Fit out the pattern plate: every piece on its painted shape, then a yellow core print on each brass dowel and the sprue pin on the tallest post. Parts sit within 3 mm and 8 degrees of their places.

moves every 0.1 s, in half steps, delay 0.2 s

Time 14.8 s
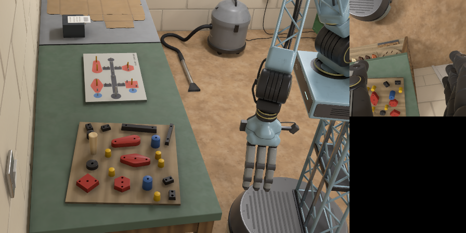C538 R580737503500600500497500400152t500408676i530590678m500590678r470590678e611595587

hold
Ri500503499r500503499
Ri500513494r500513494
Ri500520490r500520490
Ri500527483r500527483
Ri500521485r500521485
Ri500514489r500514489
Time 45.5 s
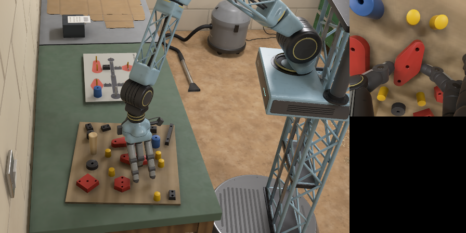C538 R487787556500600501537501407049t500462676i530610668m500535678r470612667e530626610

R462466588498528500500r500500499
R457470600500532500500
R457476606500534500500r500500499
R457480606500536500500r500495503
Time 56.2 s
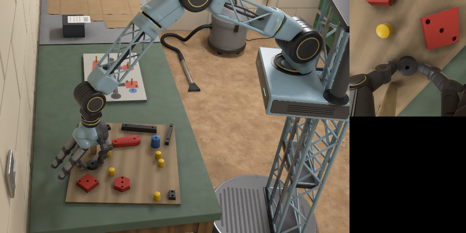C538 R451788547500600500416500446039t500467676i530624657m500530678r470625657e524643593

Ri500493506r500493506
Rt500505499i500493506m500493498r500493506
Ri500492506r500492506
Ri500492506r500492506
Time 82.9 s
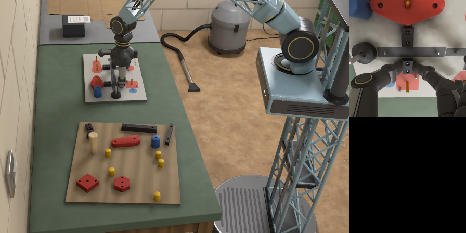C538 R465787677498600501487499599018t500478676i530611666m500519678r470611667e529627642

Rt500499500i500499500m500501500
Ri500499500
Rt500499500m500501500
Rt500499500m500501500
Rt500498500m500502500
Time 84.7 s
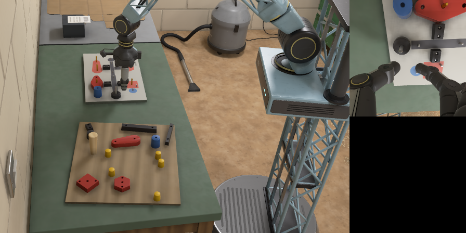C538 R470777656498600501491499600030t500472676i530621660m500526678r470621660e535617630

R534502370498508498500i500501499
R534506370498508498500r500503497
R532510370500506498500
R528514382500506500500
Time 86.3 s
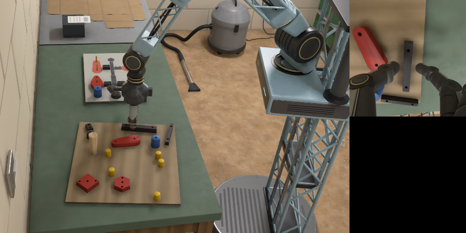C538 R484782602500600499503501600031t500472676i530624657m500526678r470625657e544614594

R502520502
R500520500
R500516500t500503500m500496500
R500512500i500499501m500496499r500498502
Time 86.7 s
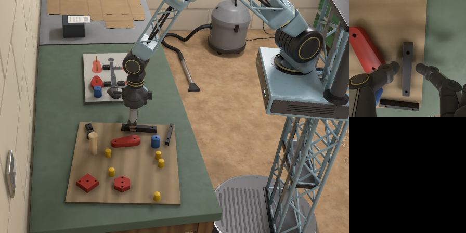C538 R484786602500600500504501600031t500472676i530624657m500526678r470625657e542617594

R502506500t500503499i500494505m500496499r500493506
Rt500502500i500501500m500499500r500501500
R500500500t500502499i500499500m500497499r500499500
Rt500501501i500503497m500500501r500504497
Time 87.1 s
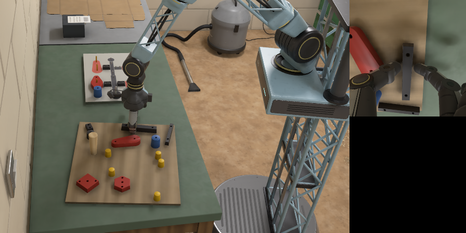C538 R484788602500600500504500600024t500475675i530621660m500522677r470621660e540618594

Rt500504501m500497501
Rm500497501
Rt500505500m500495500
Rt500506500m500495500
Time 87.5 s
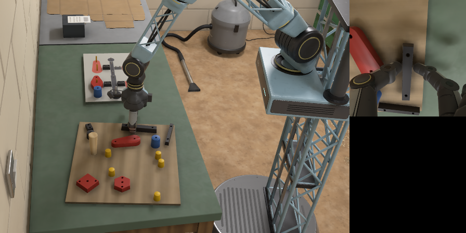C538 R484788602500600500504500600020t500477676i530624657m500521678r470625657e540618594

Rt500503499i500499501m500496499r500499501
Ri500497503m500495498r500496503
Ri500495504r500494505
Ri500494505r500494505
Ri500493505m500496498r500492506
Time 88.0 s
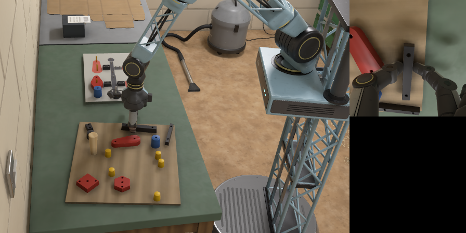C538 R484788602500600500504500600016t500479676i530623658m500519679r470623658e540618594

hold
R500498502t500503499i500495504r500495504
R498490506500504500500r500496503
R495482516500508500500i500496503
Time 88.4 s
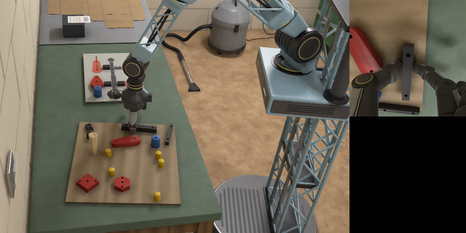C538 R484788602500600500504500600017t500479676i530616664m500519678r470614665e540618594

R488470537500516500500r500499500
R481462555500526500500r500499500
R475456571500534500500
R474456579500536500500
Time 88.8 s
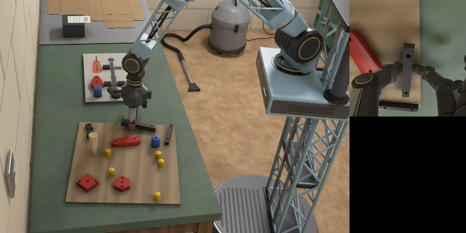C538 R483785605500600500510500600016t500479676i530611667m500519678r470611668e542617595

R472458583500538500500
R472460585500540500500
R470462586502540500500
R472466585502540500500
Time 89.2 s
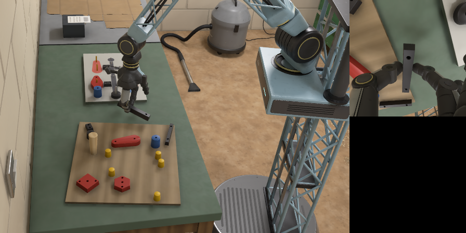C538 R477776621499600499535501594016t500479676i530611667m500519678r470610668e543613601

R470470586500540500500
R470472588500540500500
R470476590500542500500
R470480588500542500500
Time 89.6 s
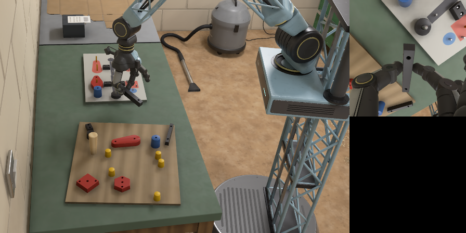C538 R471768639499600500561500579016t500479676i530611667m500519678r470610668e541613605

R470484588500542500500
R470490588500540500500
R470502588500540500500
R470512588502540500500
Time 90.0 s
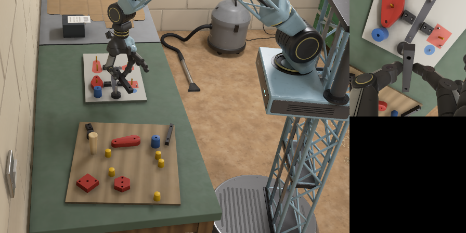C538 R465764658500600500582500557016t500479676i530611667m500519678r470610668e537617611

R472532583502540502500
R476550573500534502500
R483564553500524502500
R490566533500514500500
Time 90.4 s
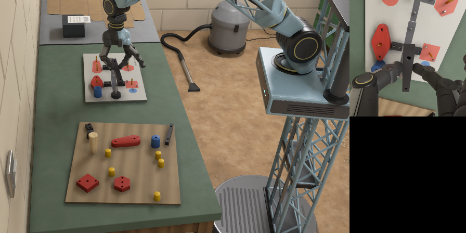C538 R459767676500600500595500531016t500479676i530611667m500519678r470610668e529626618

R497552512
R498532504502502502500
R502514500
hold
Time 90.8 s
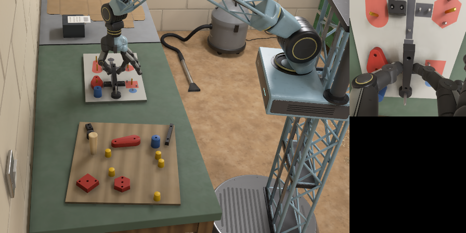C538 R456779684500600499598500519016t500479676i530611667m500519678r470610668e522637623

hold
hold
R498506502488500497500
R496510504476500493500
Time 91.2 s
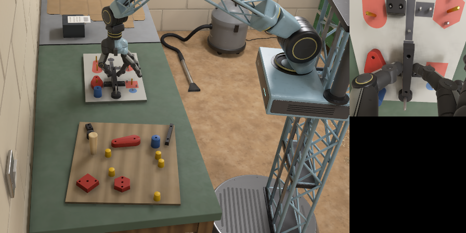C538 R457781684500600500598500519016t500479676i530611667m500519678r470610668e521638623

R498516508480500493500
R500516504
R502512496
R502508500
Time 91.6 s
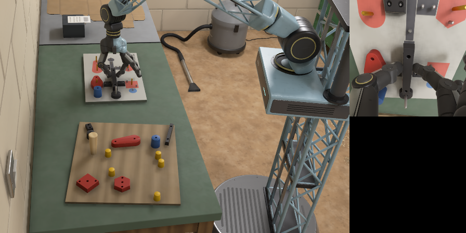C538 R456783685503599490598499518016t500479676i530611667m500519678r470610668e520641631

R502510504
R500510502
R500508500
R500506500
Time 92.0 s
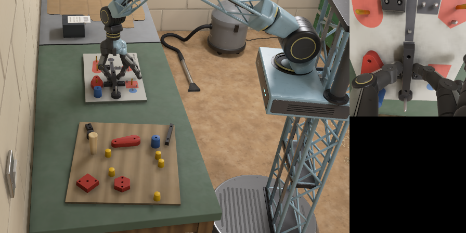C538 R456786684503599489598499519016t500479676i530611667m500519678r470610668e519642632

R500504500
hold
hold
Rm500498500
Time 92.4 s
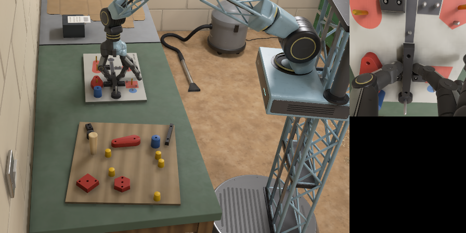C538 R456787684503599489598499519016t500479676i530611667m500518678r470610668e519643633

Rt500501500m500499500
Rt500499500m500501500
hold
Rt500499500m500501500
Rt500498500m500501500
Rt500496500m500503500
Rt500496500
hold
Rt500499500
R500498498
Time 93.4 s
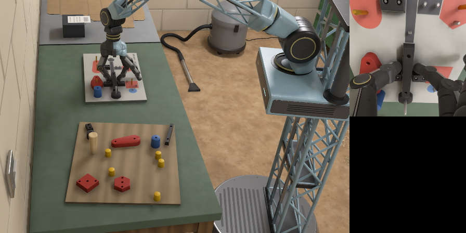C538 R456787684503599489598499519025t500474676i530611667m500522678r470610668e518643632

R502488496
R503476488500498500500i500504497r500505497
R506462464500492502500i500509494r500509494
R509452435500488502500t500499500i500510492m500501500r500511492
R514454407502484500500t500496500i500508494m500505500r500508493
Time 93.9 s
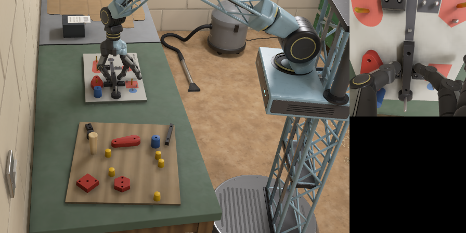C538 R456785683503599489598499519025t500474676i530612667m500523678r470611667e519641631

R517462389504482500500t500492500i500505496m500508500r500505495
R516472379502480500500t500490499i500503497m500511500r500503497
R518478379502480500500t500489499i500501499m500511500
R518484379502480500500t500488500i500502498m500512500r500502499
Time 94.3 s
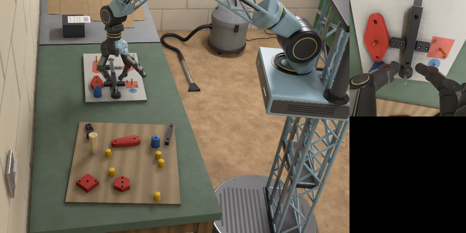C538 R459776665503599490596500529033t500471676i530623658m500527678r470622659e526631620

R518488377502480500500t500490500i500503497
R518490377502478500500i500504496
R518492377502478500500t500497500
R518494377502480502500
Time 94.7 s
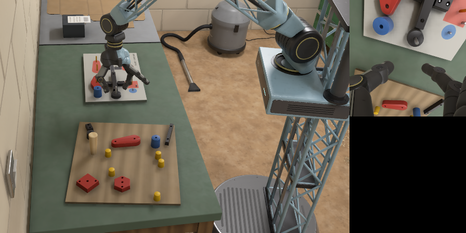C538 R463772640504600493590500543058t500458676i530622659m500540678r470626656e533623605

R518496377502480502500m500501500
R520498377502480502500
R520500377500478500500
R518500377500478500500
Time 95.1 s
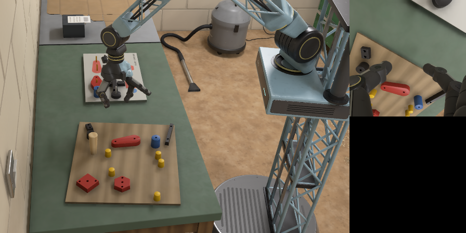C538 R466771614503600495583500556063t500456676i530622660m500542678r470625657e541619591

R518502379502480502500
R518504377502480502500
R518506375502478502500
R518508377500478502500
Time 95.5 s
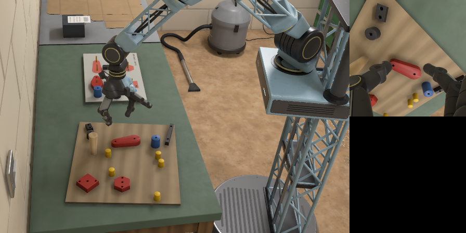C538 R470771589503600497573500568063t500456676i530622660m500542678r470625657e548619579

R520510379500480502500
R520510379500480502500
R518514379500480502500
R518518379500480504500
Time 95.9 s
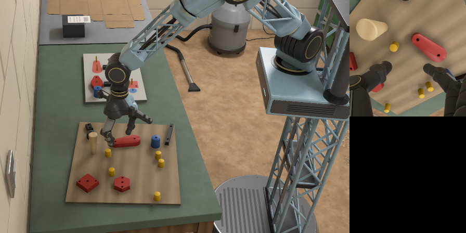C538 R474773563502600499562500579063t500456676i530622660m500542678r470625657e554621567

R518522385500480504500
R515522401500482502500
R512524421500486502500
R508524450
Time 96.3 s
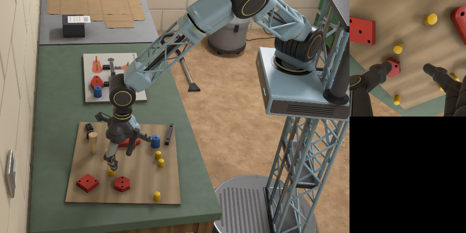C538 R478776538501600500549500587063t500456676i530622660m500542678r470625657e559627555

R505522474498496502500
R500512492
hold
hold
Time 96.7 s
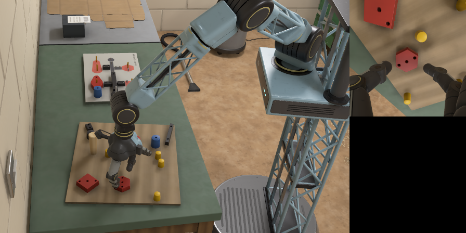C538 R480781525500600500543500590063t500456676i530622660m500542678r470625657e560632549

hold
R500506502
R500514502
R500526502
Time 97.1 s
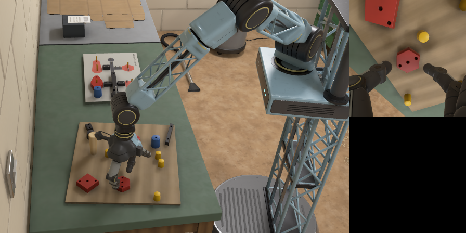C538 R480782525499600500543501590063t500456676i530622660m500542678r470625657e560632549

R500532500t500502500i500503497m500498500
R500526500
R500512500t500504499i500500499m500494499r500497503
R500504502t500502500i500504497m500498500r500499500
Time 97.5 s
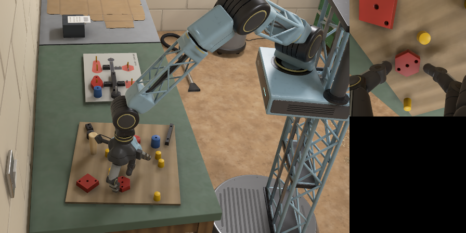C538 R480787526500600500543501590063t500456676i530621660m500542678r470625657e558635548

Rt500503500i500503497m500496500r500499501
Rt500501500i500505496m500501500r500502498
Rt500501500i500504496m500499500
Rt500504500m500496500
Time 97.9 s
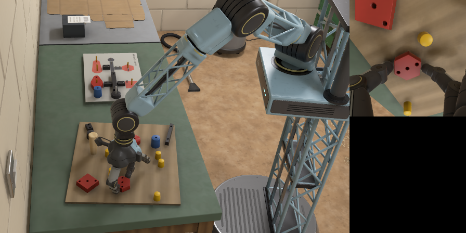C538 R479788526499600499543501590056t500459676i530620661m500538678r470623658e557636548

Rt500505500i500504496
Rm500495500
Rt500501500m500498500
Rt500502499i500502498m500495499r500500499
Ri500499501r500498502
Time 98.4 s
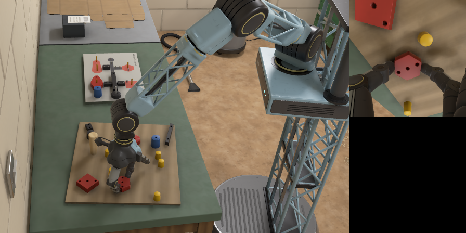C538 R479788526499600499543501590050t500462676i530620661m500536678r470621660e557636548

Rt500504499i500498502m500494499r500497503
Ri500498502r500498501
Rr500498501
Ri500498502r500497502
R500496500r500494504
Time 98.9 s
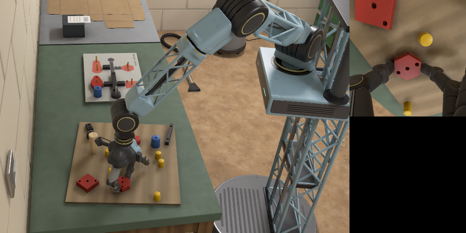C538 R479788526499600499543501590050t500462676i530618663m500535678r470617664e557636548

R500484502
R500468508r500495503
R500450534
R495436564i500499501r500498501
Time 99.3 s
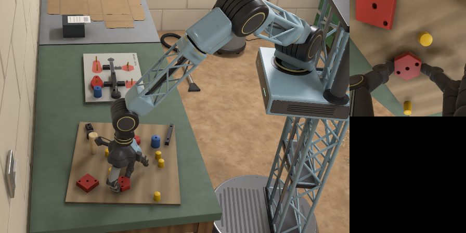C538 R479787526499600499543501590050t500462676i530615665m500535678r470611667e558636548

R493438598
R492450619502498500500
R492464631
R492472633500498498500
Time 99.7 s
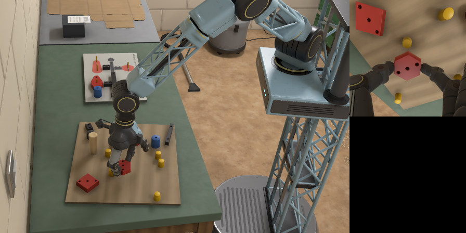C538 R479776538499600499543501590050t500462676i530615665m500535678r470608669e559625556

R493478635
R493482635
R494486632502498500500
R492490633
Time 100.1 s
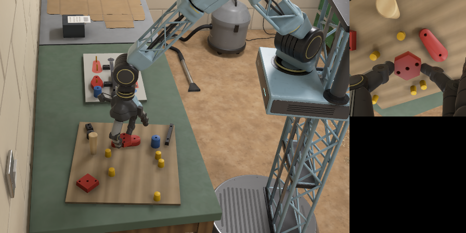C538 R477769565499600499542501591050t500462676i530614666m500535678r470608669e556615571

R493492635
R493494637500498498500
R493496635
R493498637502498500500
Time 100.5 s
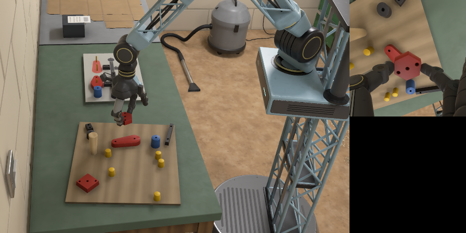C538 R476767593499600500541501591050t500462676i530614666m500535678r470608669e552611586

R493498635
R493498635
R493502635500498500500
R493504637
